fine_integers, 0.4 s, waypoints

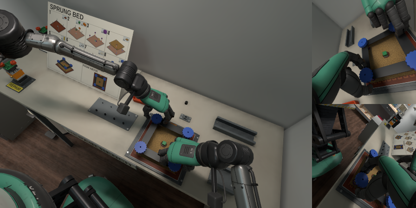R 413 -187 59, 0 1 -100, -35 94 1, 50, tips 15 14 124, 24 79 126, 6 80 126, -10 41 64, -21 38 58. L 506 -32 55, 0 1 -100, -50 87 1, 51, tips 15 -15 124, 24 -79 126, 7 -81 125, -10 -40 65, -21 -39 59. Base. Camera 257 -211 603, 45 34 -83, 65 -76 4
41325,-18726,5866,-5516,30891,102,5016,1516,1439,12433,2377,7950,12585,614,7961,12557,-985,4104,6437,-2098,3841,5782,50561,-3221,5542,-8093,30350,91,5055,1519,-1451,12434,2369,-7948,12555,674,-8064,12547,-1000,-4033,6468,-2114,-3889,5880,0,0,0

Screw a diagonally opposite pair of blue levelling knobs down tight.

41383,-18765,5844,-14518,27835,42,4496,1518,1787,12434,2377,7483,12586,613,7567,12557,-989,4088,6524,-2099,3940,5963,50550,-3334,5638,-16935,26461,123,3888,1522,-2389,12335,2325,-7502,12503,572,-7532,12452,-1004,-4039,6460,-2104,-3916,5769,29,38,-3
